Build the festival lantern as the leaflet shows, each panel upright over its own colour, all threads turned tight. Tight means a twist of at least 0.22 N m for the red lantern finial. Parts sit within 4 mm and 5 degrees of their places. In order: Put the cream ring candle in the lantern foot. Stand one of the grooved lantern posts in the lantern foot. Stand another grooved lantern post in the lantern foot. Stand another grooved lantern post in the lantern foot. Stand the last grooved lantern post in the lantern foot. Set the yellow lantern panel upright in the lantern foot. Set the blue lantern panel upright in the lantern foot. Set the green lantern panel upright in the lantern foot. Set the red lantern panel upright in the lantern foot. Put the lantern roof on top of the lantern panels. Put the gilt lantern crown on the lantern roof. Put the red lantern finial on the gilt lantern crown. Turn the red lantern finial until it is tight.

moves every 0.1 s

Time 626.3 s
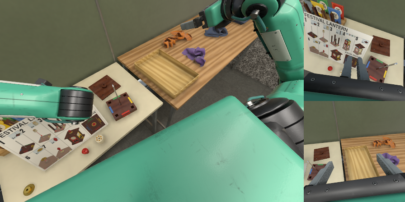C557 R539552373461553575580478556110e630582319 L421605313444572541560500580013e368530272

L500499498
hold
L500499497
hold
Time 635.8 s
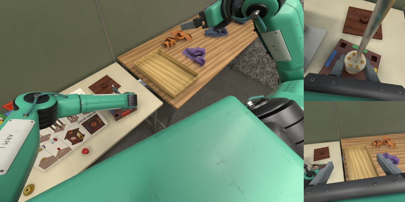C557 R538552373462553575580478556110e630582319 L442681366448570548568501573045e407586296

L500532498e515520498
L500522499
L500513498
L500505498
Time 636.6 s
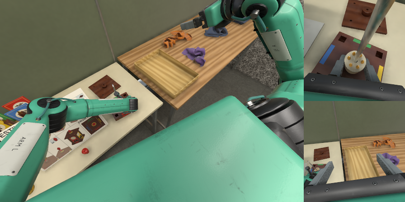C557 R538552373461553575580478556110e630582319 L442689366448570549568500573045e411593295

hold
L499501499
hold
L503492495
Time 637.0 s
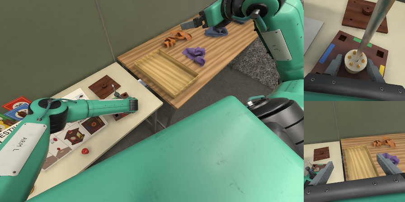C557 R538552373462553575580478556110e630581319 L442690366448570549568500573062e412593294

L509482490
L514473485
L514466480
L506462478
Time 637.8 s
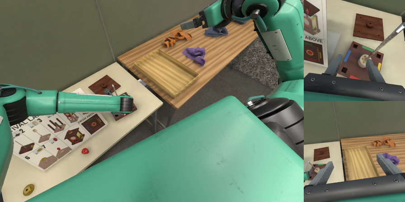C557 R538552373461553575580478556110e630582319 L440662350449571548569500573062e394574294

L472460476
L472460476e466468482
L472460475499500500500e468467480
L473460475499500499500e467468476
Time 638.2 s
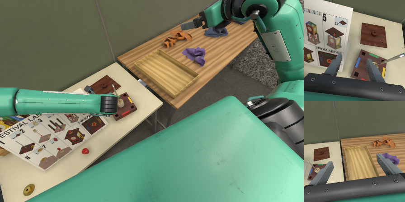C557 R539552373461553575580478556110e630582319 L427643339451573548570500572062e378560285

L472460475499500499500e469468472
L471461475499501499500e469468469
L470462475
L468465474498500499500
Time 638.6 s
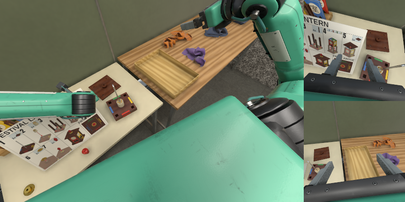C557 R539552373461553575580478556110e630583319 L414626328453574548571500571062e364547272

L466468473
L463473473499500499500e473478451
L459478473e472481444
L456484474499501499500e476490440
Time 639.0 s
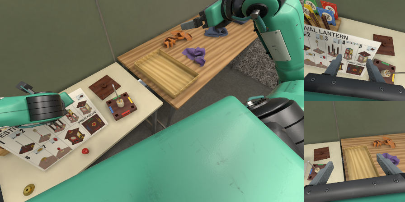C557 R539552373461553575580478556110e630582319 L397615318454575547571500570062e351537250

L454492474e478497437
L453497475499500499500e482502437
L453499476499500499500e486505437
L452500478499501499500e491515437
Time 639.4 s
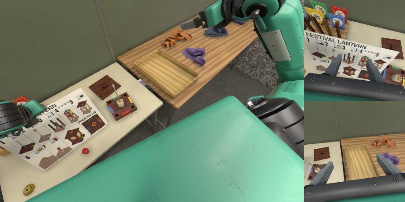C557 R539552373461553575580478556110e630582319 L379614309455577546572500570062e343537221

L452500479e494520437
L451500480499500500500
L450500481499500500500
L451502484499501499500
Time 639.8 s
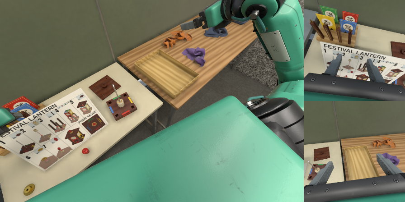C557 R539552373461553575580478556110e630583319 L354615300457578545573500569062e341545195

L451505486
L450510488499500499500
L451514489499501499500
L452517491
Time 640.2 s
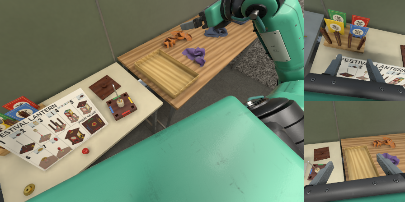C557 R539552373461553575580478556110e630583319 L332620296459579545574500568062e344550182

L453519492500500499500
L453522493499500499500
L454523495499501499500
L455524496
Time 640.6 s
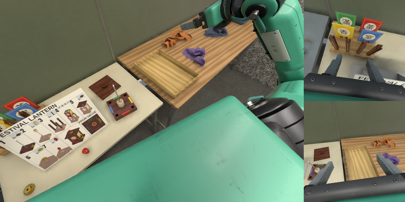C557 R539552373462553575580478556110e630583319 L311630293460580544574500567062e344552182

L455524496499500500500
L455524495499500500500
L455524496499501499500
L459522496
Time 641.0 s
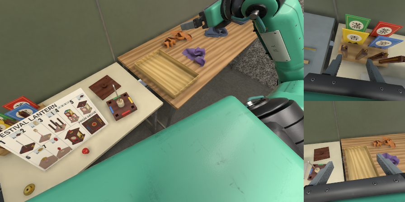C557 R539552373462553575580478556110e630583319 L291641292462582543575500566062e342553189

L466518497
L478512498500500500500
L492504499
hold
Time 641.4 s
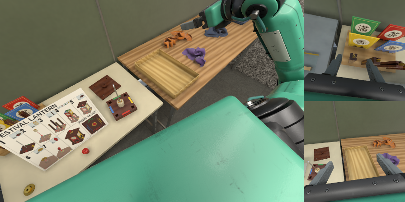C557 R539552373462553575580478556110e631583319 L283646291462582543575500566062e341555194

L502497499500500500500
L501498499
hold
hold
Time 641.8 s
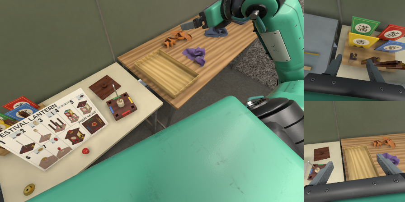C557 R539552373462553575580478556110e630583319 L283646291462582543575500566062e341555194

hold
hold
L503499499
hold
hold
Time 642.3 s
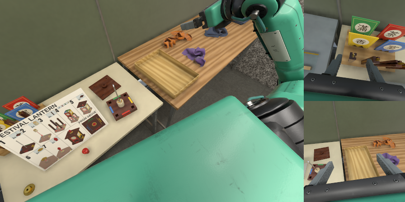C557 R539552373462553575580478556110e630583319 L283646291462582543575500566062e341555194

hold
L496507503500500500484
L492516506
L491521508500501501500
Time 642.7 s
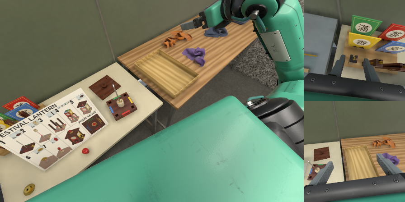C557 R539552373462553575580478556110e630583320 L281651293462582543575500566046e341556198

L491521508
L493520508
L494516507
L497509503
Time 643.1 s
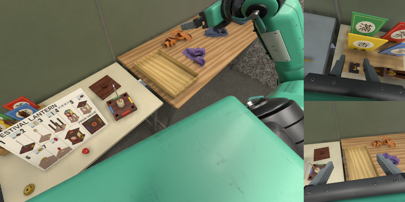C557 R539552373462553575580478556110e631583319 L277659297462581544575500566046e341561207

hold
hold
hold
hold
hold
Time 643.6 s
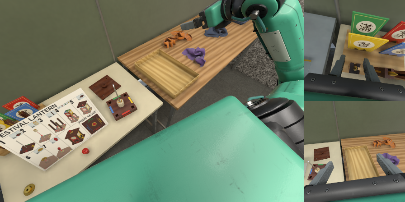C557 R539552373462553575580478556110e630583319 L277660297462581544575500566046e341561208

L501499500500500500460
L501499500500500500460
L501498499500500500462
hold
hold
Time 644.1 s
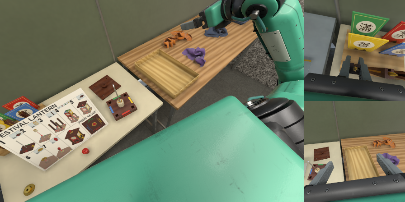C557 R539552373462553575580478556110e630583319 L277660297462582543575500566020e341561208

hold
L501491499
L501477499
L501464501
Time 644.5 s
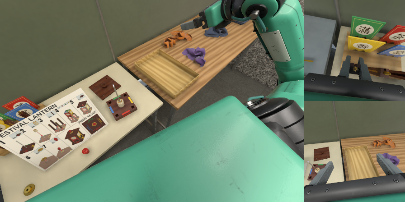C557 R539552373462553575580478556110e631583319 L277653296462582543575500566020e341560205

L501456503e499484490
L500451509500501500500e500484494
L499449516500502500500e500485502
L500449522500503500500
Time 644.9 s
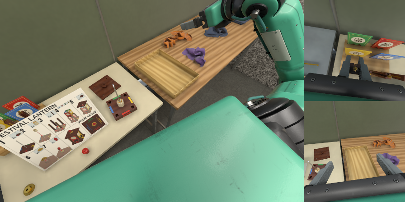C557 R539552373462553575580478556110e631582320 L276632302462581544577500564020e341552202

L504451526501506500500
L511455530502509501500
L519460534502512501500
L528467537502515501500
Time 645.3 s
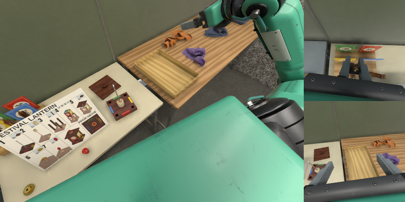C557 R539552373462553575580478556110e631582319 L282614316469580551585500552020e341548206

L536475538502517501500
L541483537501518501500e501494517
L545489535501517500500
L547493532501516500500
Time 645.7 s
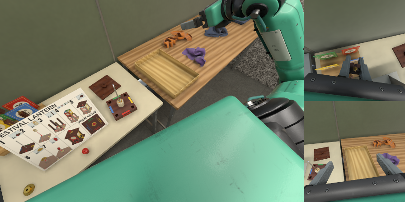C557 R539552373462553575580478556110e631582319 L301607332483579559596500528020e341545212

L549496529500516500500
L550498527499515500500
L551500526499514499500e502498524
L551501526499513499500e503498524
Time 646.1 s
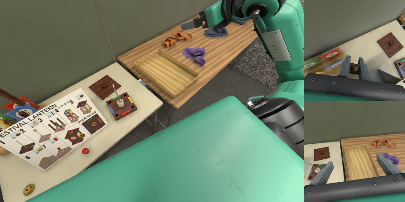C557 R539552373462553575580478556110e631582319 L320608343495580560600500509020e342545220

L551502524499513500500e504498524
L552505522499513500500
L551505522499512500500
L552507521499513500500
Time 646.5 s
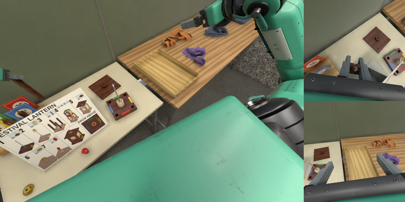C557 R539551373462553575580478556110e631581319 L345609355507581558599500487020e343544230

L552508520499513500500
L551509519499513500500e508503529
L551510519499513500500e510503532
L552511518500514500500
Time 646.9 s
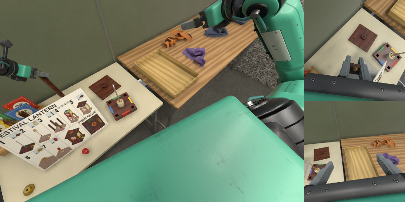C557 R539552373462553575580478556110e630582319 L368615364519582554595500468020e347546242

L552513517500514500500
L551513517501514499500
L551515515501515499500
L550518513502516499500
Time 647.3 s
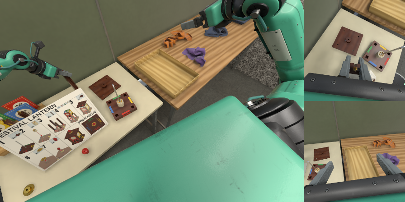C557 R539552373462553575580478556110e630582319 L391622371531582549585499447020e352552254

L550520512502516499500
L549524509501516499500e518522528
L547527505501517499500e519523526
L544531501500517499500
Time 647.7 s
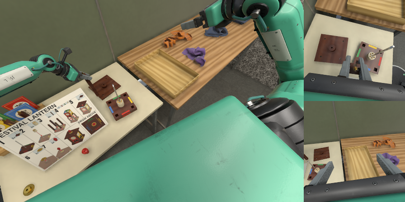C557 R539552373462553575580478556110e630582319 L413634375544580540569499427020e359561265

L541535497500516500500
L535536493500513501500
L526530491499510501500
L516520492499507501500
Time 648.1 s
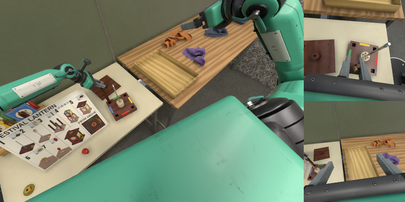C557 R539552373462553575580478556110e630583319 L427649372549581531554499416020e366572272

L506509495
hold
hold
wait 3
L498498499
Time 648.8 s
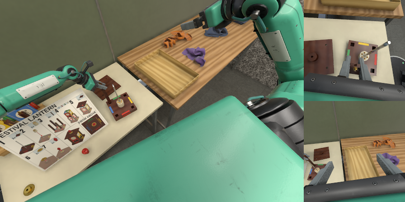C557 R539552373461553575580478556110e630583319 L427650372549582530553499415020e367573273

hold
hold
hold
L498504499501500500500
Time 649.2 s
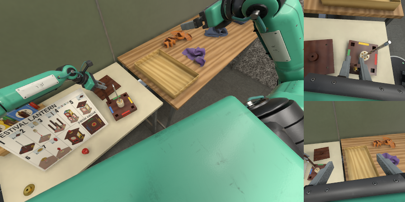C557 R539552373461553575580478556110e630583319 L427650372549582530553499415020e367573273

L497508500502500501500
L498509500
L500509499501499500500
L500510499
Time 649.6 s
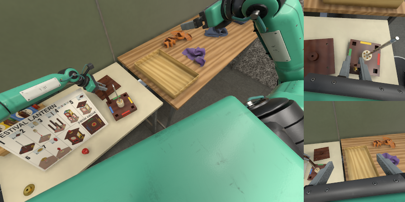C557 R539552373461553575580478556110e630583319 L426655372549581532554501416020e368576273

L499511499
L499513499
L500514499
L500509499
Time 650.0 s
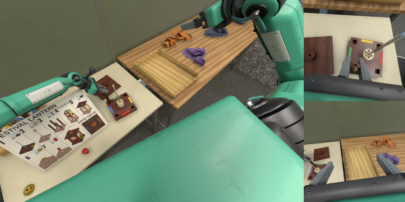C557 R539552373461553575580478556110e630583319 L426660373549581532554501416020e369580273

hold
hold
hold
L499501499500500500516
hold
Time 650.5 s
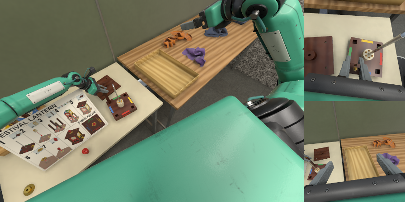C557 R539552373461553575580478556110e630583319 L426660373549581532554501416023e369580273

hold
hold
L500496498
L497485496
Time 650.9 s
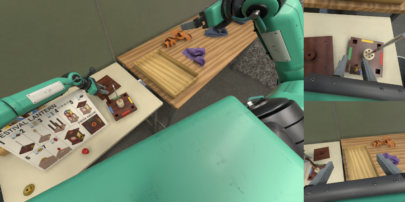C557 R539552373461553575580478556110e630583319 L426660373549581532554501416036e370580273

L493473494
L489463492e486476492
L486458490500497500500
L477459487500491500500
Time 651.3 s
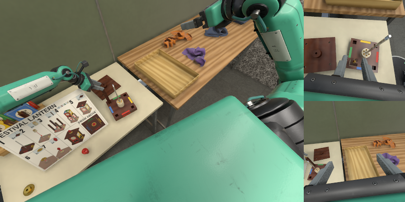C557 R539552373461553575580478556110e630582319 L422646370548581533556501417036e363570269

L468463483500486499500
L461467480501483499500
L458471479500482500500
L456477478499482500500
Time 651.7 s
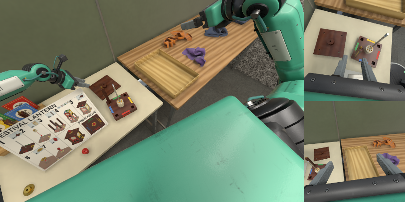C557 R539552373461553575580478556110e630582319 L406631363539581544574501433036e352557255

L454482478499482500500e485479468
L452488477499483501500e487483469
L452491476499483501500e488488467
L451496475499483501500e490490468
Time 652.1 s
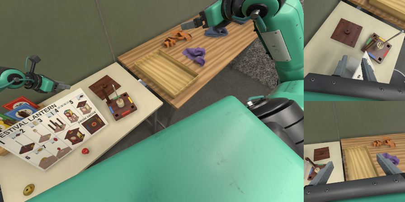C557 R539552373461553575580478556110e630583319 L385626353525582552589501455036e345550239

L451499474499483500500
L452501473499483500500
L452503472499482500500
L453505471500482500500
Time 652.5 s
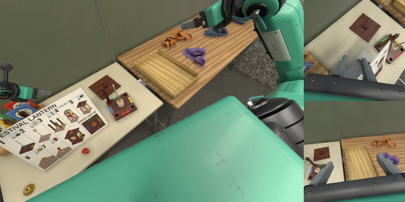C557 R539552373461553575580478556110e630582319 L363626342511582555598500480036e342548224

L454506471500482500500e496501470
L454506470500482500500e498499475
L454506470500481501500
L454507470500481501500
